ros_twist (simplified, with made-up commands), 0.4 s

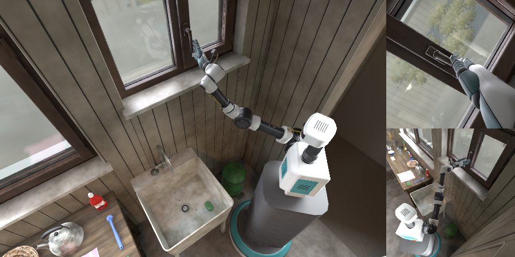R 671 -357 1745, 99 -5 13, -5 -100 -1, 30, tips 55 104 75, 27 144 97, 4 154 102, -18 145 97, -39 120 89. Camera 366 650 2372, 18 -61 -77, -98 -21 -6

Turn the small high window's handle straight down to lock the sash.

twist: {linear: {x: 0.002, y: 0.003, z: 0.007}, angular: {x: 0.06, y: -0.06, z: -0.01}}
gripper: {position: 0.030}
thumb: {thumb_x: 0.000, thumb_y: 0.000, thumb_z: 0.000}
index: {index_x: 0.000, index_y: 0.000, index_z: 0.000}
middle: {middle_x: 0.001, middle_y: 0.000, middle_z: -0.003}
ring: {ring_x: 0.003, ring_y: -0.002, ring_z: 0.002}
little: {little_x: 0.000, little_y: 0.000, little_z: 0.000}
